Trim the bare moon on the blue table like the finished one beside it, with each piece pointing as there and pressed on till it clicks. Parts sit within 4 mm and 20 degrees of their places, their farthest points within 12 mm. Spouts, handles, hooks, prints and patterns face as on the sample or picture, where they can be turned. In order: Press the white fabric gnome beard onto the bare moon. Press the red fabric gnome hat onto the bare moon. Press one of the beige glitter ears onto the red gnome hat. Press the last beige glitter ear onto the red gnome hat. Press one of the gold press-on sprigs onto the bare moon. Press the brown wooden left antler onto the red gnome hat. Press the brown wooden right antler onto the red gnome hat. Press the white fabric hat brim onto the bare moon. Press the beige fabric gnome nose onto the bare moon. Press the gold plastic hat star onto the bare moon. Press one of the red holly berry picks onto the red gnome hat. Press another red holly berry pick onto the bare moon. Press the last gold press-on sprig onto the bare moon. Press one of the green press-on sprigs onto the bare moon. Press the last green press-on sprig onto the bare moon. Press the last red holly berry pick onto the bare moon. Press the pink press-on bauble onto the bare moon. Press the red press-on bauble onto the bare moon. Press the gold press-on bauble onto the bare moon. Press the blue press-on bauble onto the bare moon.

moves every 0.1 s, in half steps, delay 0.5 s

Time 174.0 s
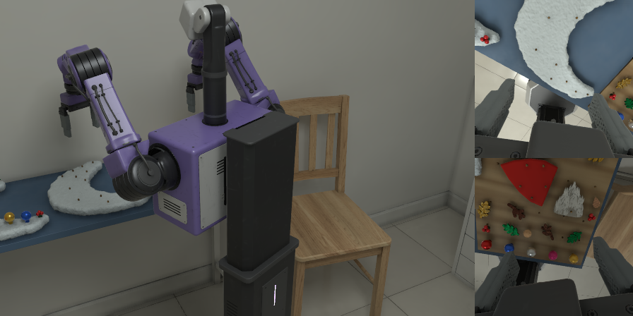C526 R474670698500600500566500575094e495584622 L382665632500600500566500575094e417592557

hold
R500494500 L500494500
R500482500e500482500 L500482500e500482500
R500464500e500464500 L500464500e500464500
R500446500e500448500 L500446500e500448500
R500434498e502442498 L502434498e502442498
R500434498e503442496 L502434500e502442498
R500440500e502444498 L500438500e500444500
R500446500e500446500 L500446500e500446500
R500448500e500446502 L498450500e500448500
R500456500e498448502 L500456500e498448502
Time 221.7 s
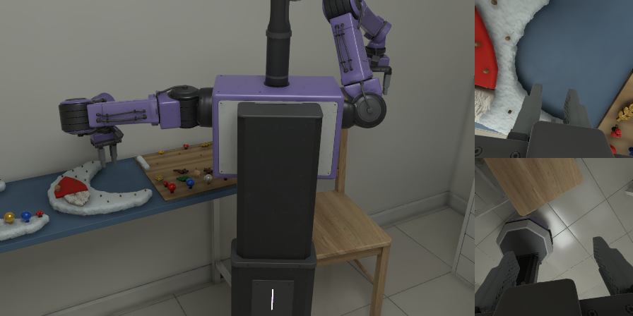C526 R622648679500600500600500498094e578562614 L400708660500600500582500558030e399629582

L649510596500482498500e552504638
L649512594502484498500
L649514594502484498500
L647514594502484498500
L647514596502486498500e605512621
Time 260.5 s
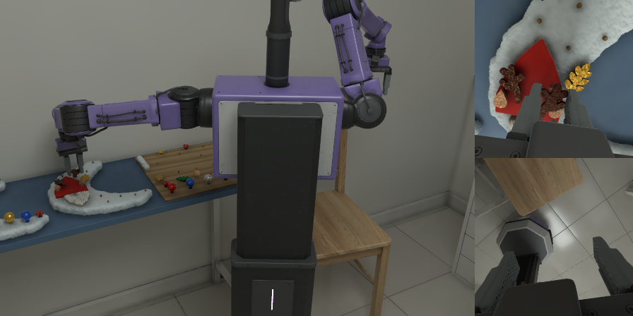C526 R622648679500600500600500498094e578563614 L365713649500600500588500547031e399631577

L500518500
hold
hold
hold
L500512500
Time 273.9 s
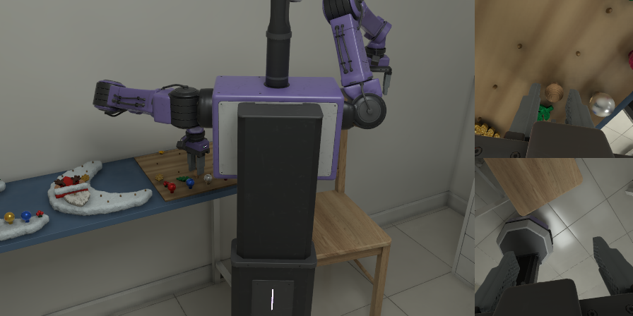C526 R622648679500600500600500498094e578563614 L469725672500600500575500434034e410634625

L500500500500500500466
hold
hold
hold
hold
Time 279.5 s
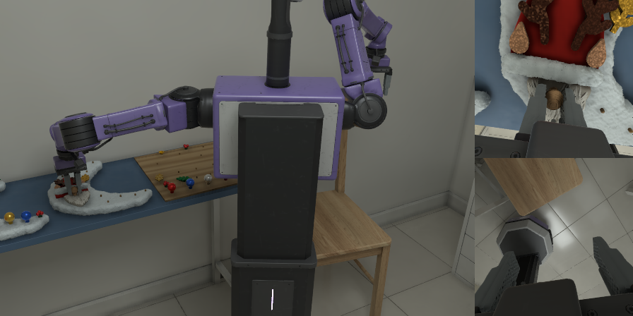C526 R622648679500600500600500498094e578563614 L371718625500600500589500546021e406632555

hold
L502496498
L500476498
L505452505
L522438538502502500500
L547436578504504503500e488496524
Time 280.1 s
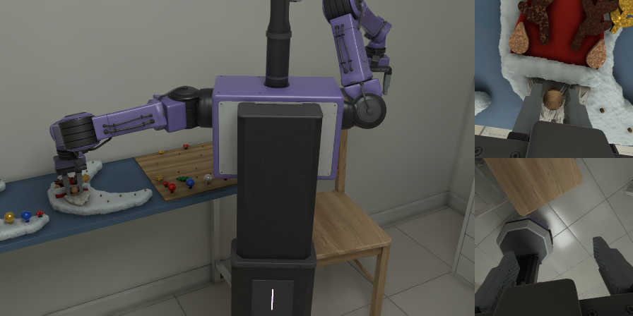C526 R622648679500600500600500498094e578563614 L371718625500600500589500546030e406632555

L569454616506508503500e476496553
L580470636508510503508e471500570
L585488643510512504500
L587496645512514504500
L589504645513514506500
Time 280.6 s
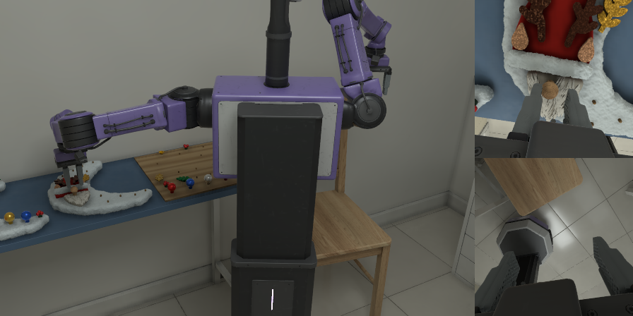C526 R622648679500600500600500498094e578563614 L374709629500600501589500545030e406630555

L589506647513514506500
L589510647516514504500
L587512647516514504500
L587516647516514504500
L587518647514514504500
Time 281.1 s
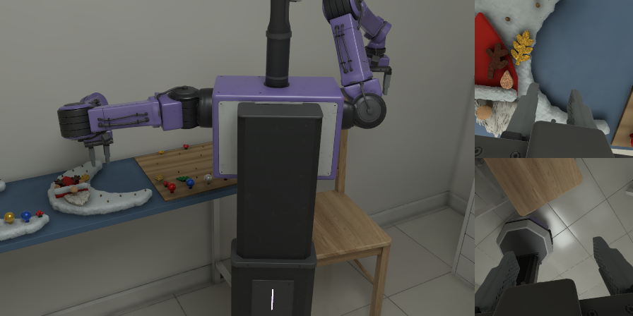C526 R622648679500600500600500498094e578563614 L391706658497600507593500537038e400630573

L587522647514514504500
L587526645512512502500
L585532641512510502500e556512634
L579538632510508502500e564522623
L564542607508506501500
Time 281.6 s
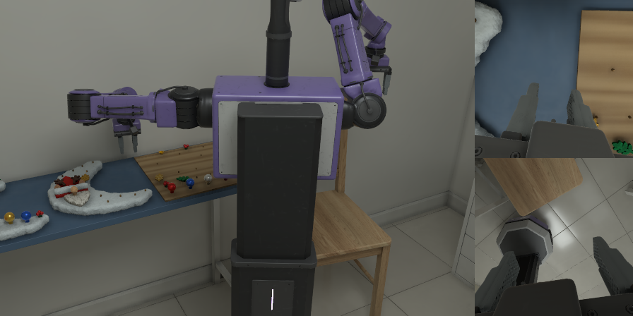C526 R622648679500600500600500498094e578563614 L410708689495598517596500528038e400629600

L545540576
L524528542
hold
hold
L498500500
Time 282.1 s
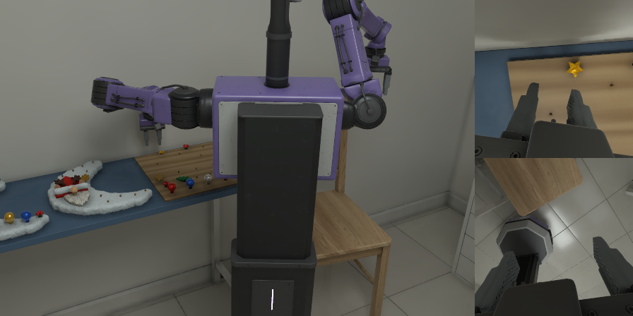C526 R622648679500600500600500498094e578563614 L427715717495597524598500521038e411631628

hold
hold
L500514500502502500500
L500528498502504500500
L500542498
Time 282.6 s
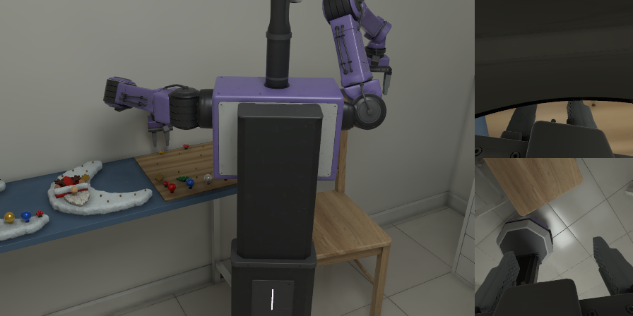C526 R622648679500600500600500498094e578563614 L430719722495597525598500520038e415633633

L500546500
L500540500
L500528500
hold
hold
hold
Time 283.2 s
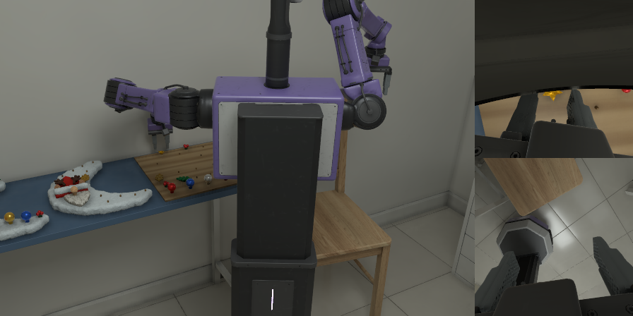C526 R622648679500600500600500498094e578563614 L430723722495596526598500519038e416635634

L500500500500500502462
hold
hold
hold
hold
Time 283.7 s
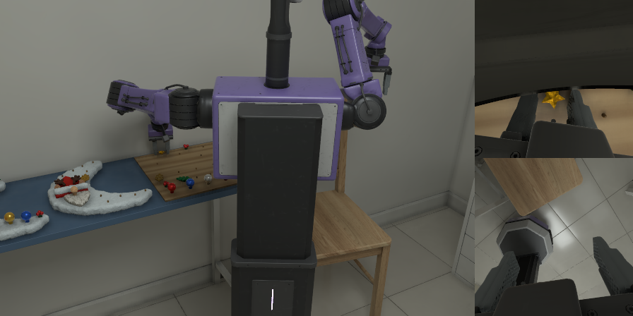C526 R622648679500600500600500498094e578563614 L430728722495596526598500519038e417636635

hold
L500476500
L495454495
L464438472500494498500
L426438444500486498500e445474427
L391452418500480498500e434480401
L373464405500474500500e439488395
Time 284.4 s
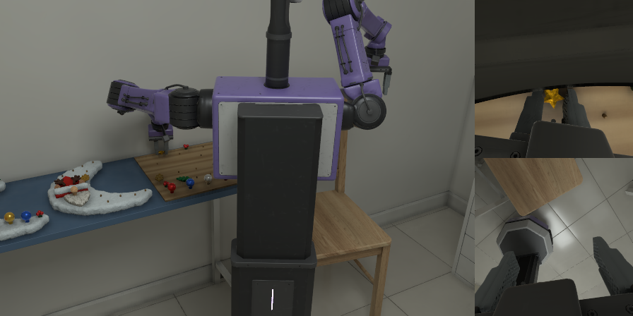C526 R622648679500600500600500498094e578563614 L430728722495596526598501519027e417636635

L366478400500470500500
L366482400500466500500
L366486400500464500500
L364488398498464500500
L364492398498464500500
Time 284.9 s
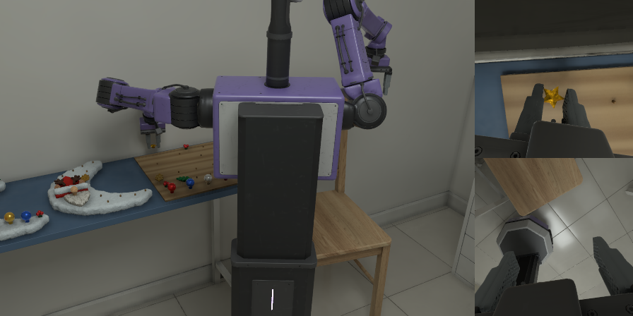C526 R622648679500600500600500498094e578563614 L418717713493596526597500526027e407631620

L362496398498464500500
L364498398500466500500
L364500398500468500500
L368502401500474500500
L375508406500478502500
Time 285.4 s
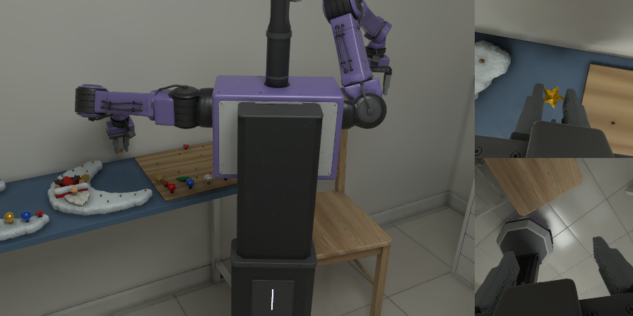C526 R622648679500600500600500498094e578563614 L390713693487596524587499549027e400630600

L397514421500484502500
L424518442
L457514467
L480508485
hold
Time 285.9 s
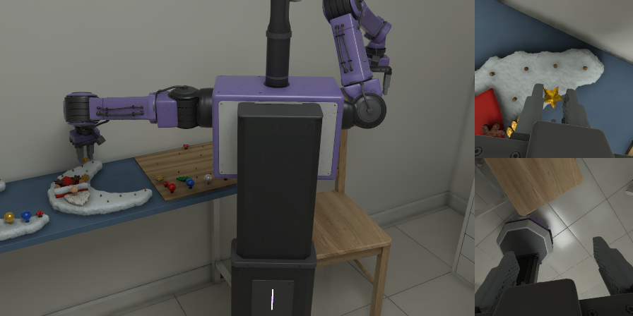C526 R622648679500600500600500498094e578563614 L361713672483596520574499567027e399630587

hold
hold
L500512502
L500524502
L500530502
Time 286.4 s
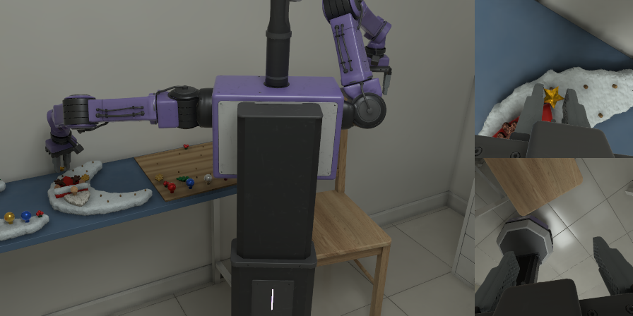C526 R622648679500600500600500498094e578563614 L349716662481596519570500571027e399630585

L500528502
L500522500
L502518500
hold
L500506500
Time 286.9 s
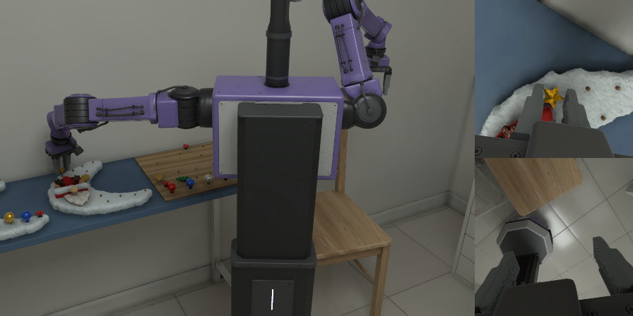C526 R622648679500600500600500498094e578563614 L349719662481596519570500571027e399630587

hold
hold
L500514500
L500524500
L500526500
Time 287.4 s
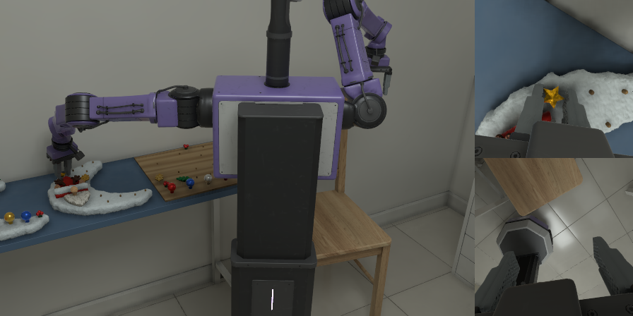C526 R622648679500600500600500498094e578563614 L349722663481596519570500571027e399631589

L500524500498500500500
hold
hold
hold
hold
L500512500
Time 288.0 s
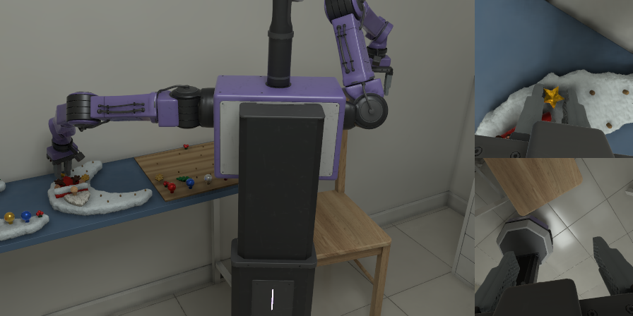C526 R623649678500600500600500498094e578563614 L349723662480596520570500571027e399631590

L500502500
L500500500
L500500500498500498510
L500500500500500500509
hold
hold
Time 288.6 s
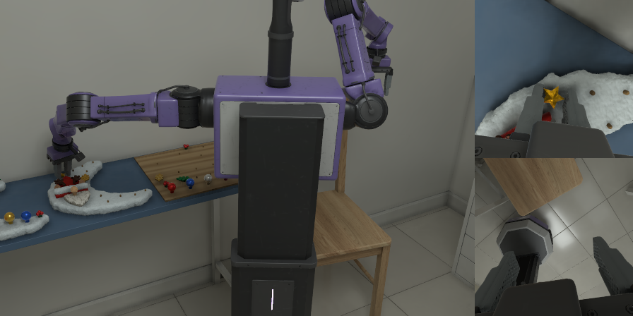C526 R622649679500600500600500498094e578563614 L349723662480596520570500571027e399631589

L500496500
L500476500
L508454503498502500500
L546446515498508498500
L594450533496518497500
L635466545497528495500
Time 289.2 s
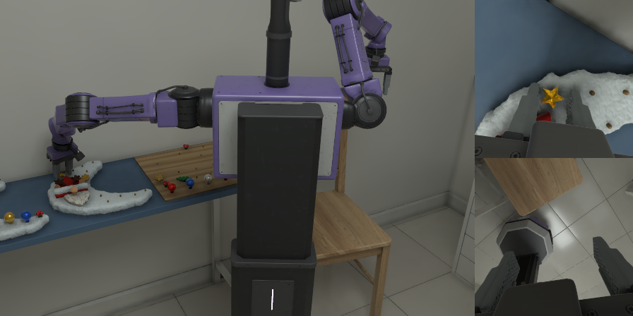C526 R622648679500600500600500498094e578563614 L349723662481596519570500571036e399631589

L652476552495534495496
L662488553493540495500
L663492556493544495500
L666496554491548495500
L664498554491550495500
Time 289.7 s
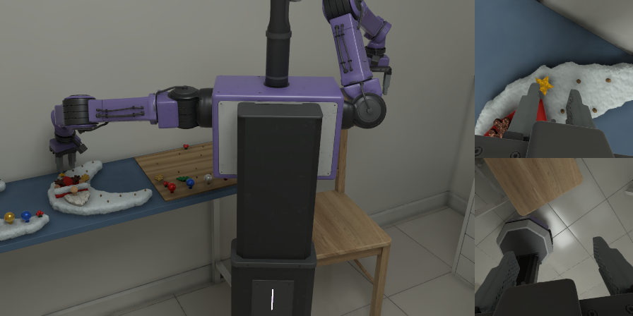C526 R622648679500600500600500498094e578563614 L357714665483597519574500567036e399630583

L664500552489552494500
L664502552488554496500
L664502552488556496500
L662502551488556498500e521500598
L662502551488556498500e528504604
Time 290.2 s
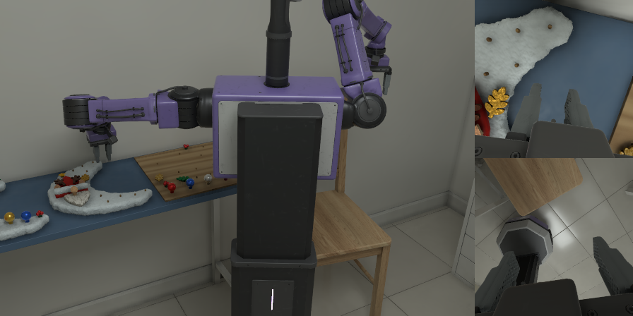C526 R622648679500600500600500498094e578563614 L390712676491598518591500542032e399630589

L662504549488556498500
L662504549490554498500
L660506551490552500500
L658506551491550503500e573504619
L658508551491546503500e585510616
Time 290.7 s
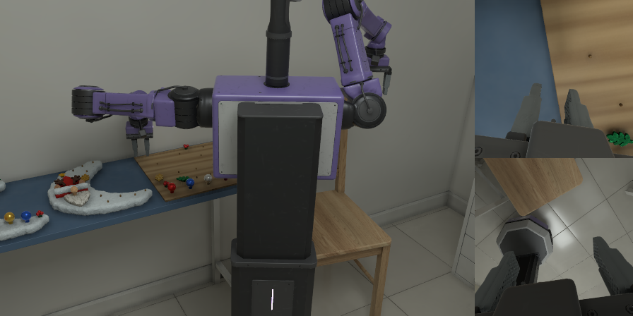C526 R622648679500600500600500498094e578563614 L424712687499599511600501504032e402629608

L658508551493544503500e595516608
L658510551493538503500e609516604
L656512552495534503500e615518591
L647518547496526501500e619520579
L623520539498516500500e604522559
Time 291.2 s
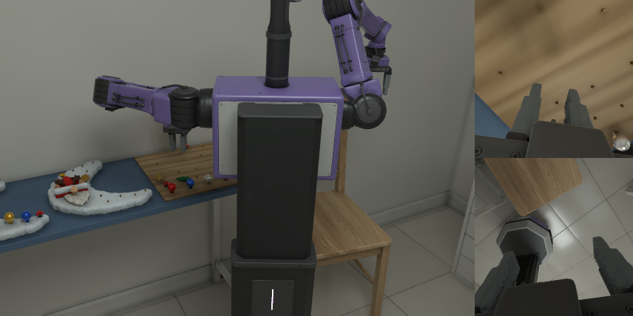C526 R622648679500600500600500498094e578563614 L458713697501600503594500466032e415630632

L590520530
L552514518
hold
hold
hold
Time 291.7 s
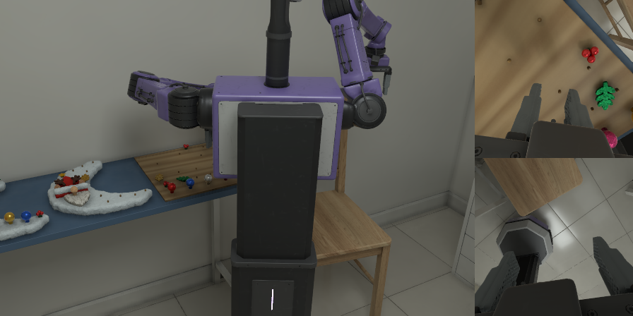C526 R622648679500600500600500498094e578563614 L490716708499600498583500444032e439634651

hold
hold
hold
hold
L498500500
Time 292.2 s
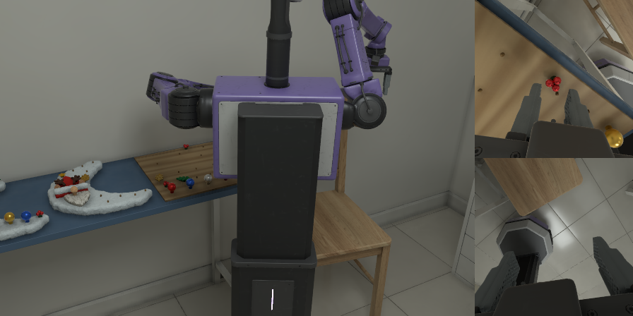C526 R622648679500600500600500498094e578563614 L499718710499600498582499442032e445636654

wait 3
L500514502502500500500
L500528502504502499500
L500542500
L500544500
L500536500500500500500
L500526500
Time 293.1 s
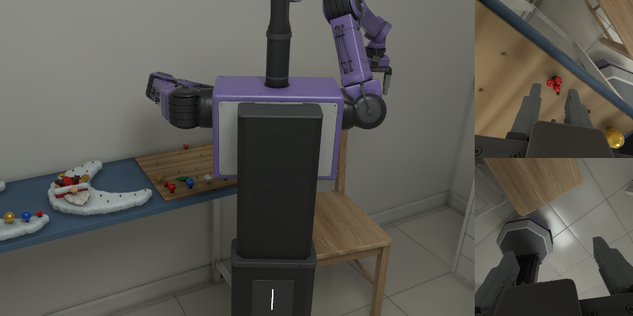C526 R622648679500600500600500498094e578563614 L499719711499600499582500443032e445636654

L500514500
hold
hold
hold
L500500500500500500468
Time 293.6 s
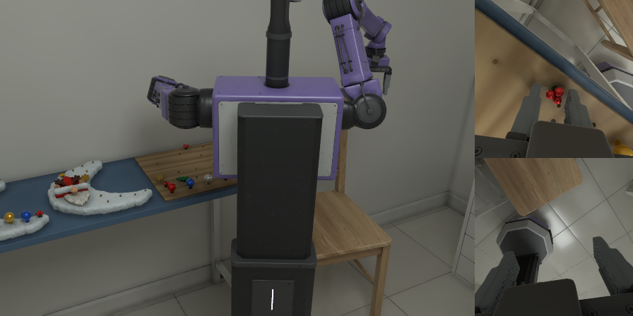C526 R622648679500600500600500498094e578563614 L499726711500600500581500442032e446639654

hold
hold
hold
hold
hold
L500474500e490494496
